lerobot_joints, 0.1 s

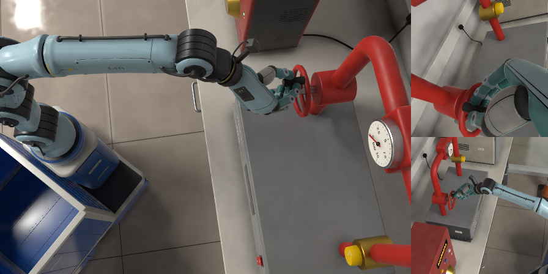R joints 55 6 7 70 -8 47 100, 691 -616 1257, 82 -28 -51, -50 -78 -38, 10, tips 19 43 147, 26 71 149, 5 71 150, -15 65 145, -33 68 130. Camera 295 -662 2093, 20 14 -97, 60 -80 1
{"j1.pos": 55.3, "j2.pos": 6.0, "j3.pos": 6.5, "j4.pos": 70.5, "j5.pos": -8.1, "j6.pos": 46.8, "j7.pos": 100.3, "grip.pos": 9, "thumb_x.pos": 19.3, "thumb_y.pos": 42.8, "thumb_z.pos": 147.0, "index_x.pos": 26.2, "index_y.pos": 70.6, "index_z.pos": 149.3, "middle_x.pos": 5.1, "middle_y.pos": 70.8, "middle_z.pos": 149.6, "ring_x.pos": -14.7, "ring_y.pos": 65.0, "ring_z.pos": 144.8, "little_x.pos": -33.2, "little_y.pos": 67.9, "little_z.pos": 129.8}

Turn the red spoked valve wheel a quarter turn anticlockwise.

{"j1.pos": 50.4, "j2.pos": 4.3, "j3.pos": 7.9, "j4.pos": 72.6, "j5.pos": -24.9, "j6.pos": 44.7, "j7.pos": 106.4, "grip.pos": 0, "thumb_x.pos": 22.4, "thumb_y.pos": 78.0, "thumb_z.pos": 130.6, "index_x.pos": 23.3, "index_y.pos": 47.8, "index_z.pos": 139.3, "middle_x.pos": 5.6, "middle_y.pos": 56.7, "middle_z.pos": 142.6, "ring_x.pos": -14.7, "ring_y.pos": 64.9, "ring_z.pos": 144.8, "little_x.pos": -33.2, "little_y.pos": 66.9, "little_z.pos": 129.9}
